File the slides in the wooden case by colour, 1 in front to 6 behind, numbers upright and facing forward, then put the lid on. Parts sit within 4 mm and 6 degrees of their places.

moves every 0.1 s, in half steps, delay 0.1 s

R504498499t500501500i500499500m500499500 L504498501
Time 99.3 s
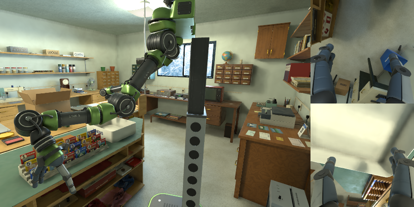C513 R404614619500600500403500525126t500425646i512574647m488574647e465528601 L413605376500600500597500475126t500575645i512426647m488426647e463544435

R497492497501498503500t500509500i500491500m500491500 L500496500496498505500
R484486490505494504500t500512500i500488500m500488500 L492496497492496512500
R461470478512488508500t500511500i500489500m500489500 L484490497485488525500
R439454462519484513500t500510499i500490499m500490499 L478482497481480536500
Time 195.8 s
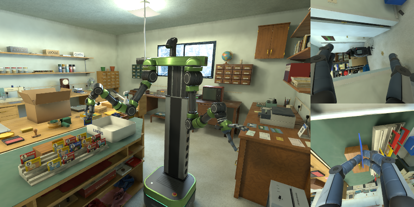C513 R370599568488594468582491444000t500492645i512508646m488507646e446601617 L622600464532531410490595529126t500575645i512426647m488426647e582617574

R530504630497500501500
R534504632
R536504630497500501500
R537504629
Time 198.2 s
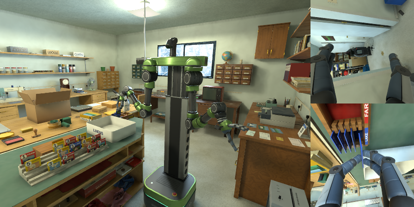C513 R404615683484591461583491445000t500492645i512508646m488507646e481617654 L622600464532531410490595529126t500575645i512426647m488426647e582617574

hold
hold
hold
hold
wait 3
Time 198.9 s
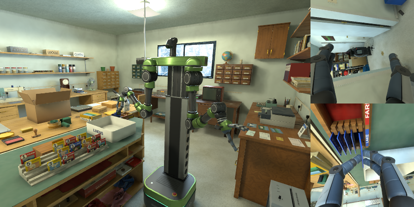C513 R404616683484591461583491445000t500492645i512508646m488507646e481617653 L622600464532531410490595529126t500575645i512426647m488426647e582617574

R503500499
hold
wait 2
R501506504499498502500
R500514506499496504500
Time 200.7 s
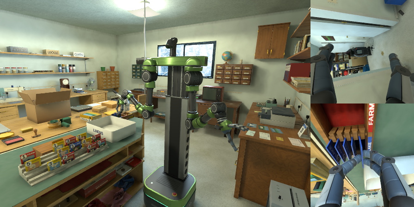C513 R403626682487595471584495446000t500492645i512508646m488507646e487617649 L622600464532531410490595529126t500575645i512426647m488426647e582617574

R499510497
R500504500
hold
hold
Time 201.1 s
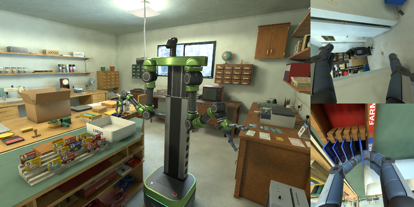C513 R403627682489596473584495446000t500492645i512507646m488507646e487617648 L622600464532531410490595529126t500575645i512426647m488426647e582617574

hold
Rt500504499i500496499m500496499
R502498501t500501500i500499500m500499500
R502496501t500499500i500502500m500502500
R501492503t500500499i500500499m500500499
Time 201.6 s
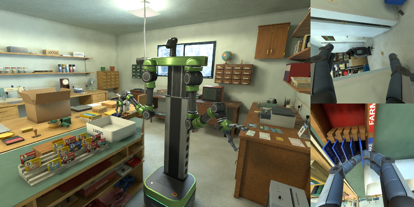C513 R403627681489596473584495446001t500491646i512508647m488508647e487617648 L622600464532531410490595529126t500575645i512426647m488426647e582617574

R499478502t500499499i500501499m500501499
R499462497t500498500i500502500m500502500
R493436483t500494500i500506500m500506500
R488420462
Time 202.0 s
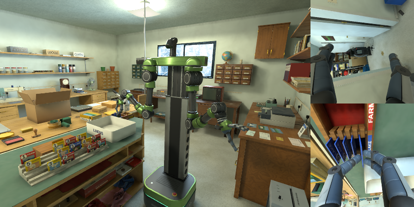C513 R403621681489596473584495446005t500488645i512510646m488510646e484617650 L622600464532531410490595529126t500575645i512426647m488426647e582617574

R475432430
R466460402
R459484383498500499500i500501501
R456494375
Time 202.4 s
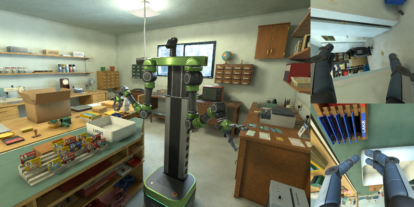C513 R398613666489596473584495446013t500484645i512515646m488515646e479617651 L622600464532531410490595529126t500575645i512426647m488426647e582617574

R456498375
R456500375
R458498376
R458498376
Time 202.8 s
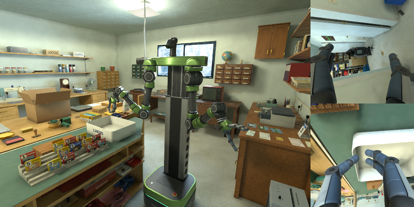C513 R390612644489596473584494446014t500484645i512515647m488515646e474616647 L622600464532531410490595529126t500575645i512426647m488426647e582617574

R457498378497502501500
R457498378
R457498378
R458496376
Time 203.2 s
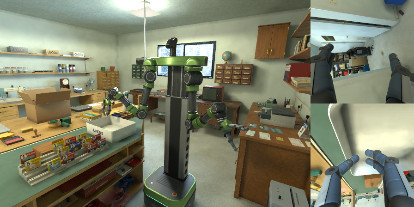C513 R382612622489596473583494445014t500484645i512515647m488515646e467614642 L622600464532531410490595529126t500575645i512426647m488426647e582617574

R456498375496500499500
R456498375
R458498376
R459498376
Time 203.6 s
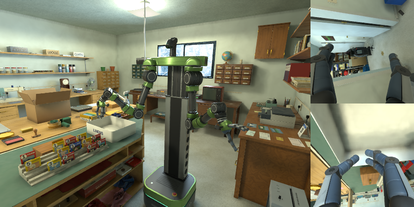C513 R375612600489595472583493445014t500484645i512515647m488515646e458611633 L622600464532531410490595529126t500575645i512426647m488426647e582617574

R459496376
R462496375497500501500
R462496375
R465498374
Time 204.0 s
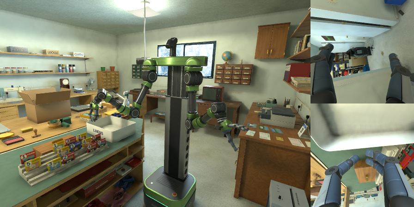C513 R368612577489595471583493445014t500484645i512515647m488515646e450605622 L622600464532531410490595529126t500575645i512426647m488426647e582617574

R466498375497502501500
R469498373
R471496374
R476496371
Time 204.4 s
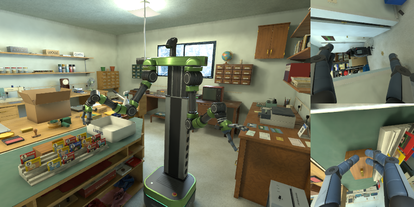C513 R362612555489595471583492444014t500484645i512515647m488515646e443596610 L622600464532531410490595529126t500575645i512426647m488426647e582617574

R480496371497500501500
R487496371
R496496370
R508496372497502501500
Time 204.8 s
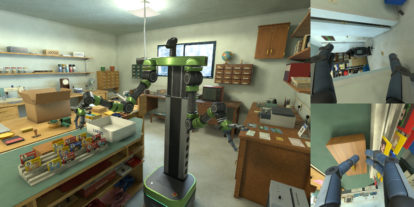C513 R359612532489595470583492444014t500484645i512515647m488515646e438584597 L622600464532531410490595529126t500575645i512426647m488426647e582617574

R525496376
R543496379
R556496384497500501500
R560498391
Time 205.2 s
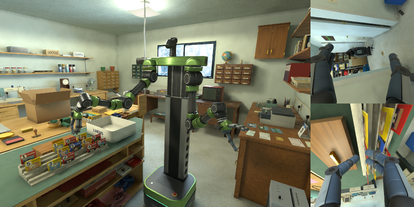C513 R365612510488595470582492444014t500484645i512515647m488515646e439572584 L622600464532531410490595529126t500575645i512426647m488426647e582617574

R550506415
R534514444
R517518474498502499500
R507514492
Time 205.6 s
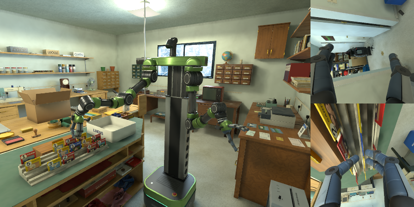C513 R372614498488594469582492443014t500484645i512515647m488515646e442564577 L622600464532531410490595529126t500575645i512426647m488426647e582617574

R502508501
hold
hold
hold
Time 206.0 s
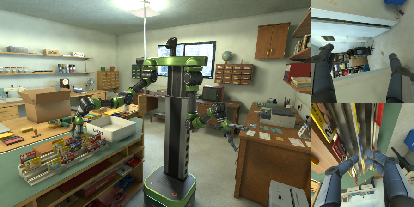C513 R372615497488594469582491443014t500484645i512515647m488515646e442564577 L622600464532531410490595529126t500575645i512426647m488426647e582617574

hold
hold
R500496506
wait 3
R502512507
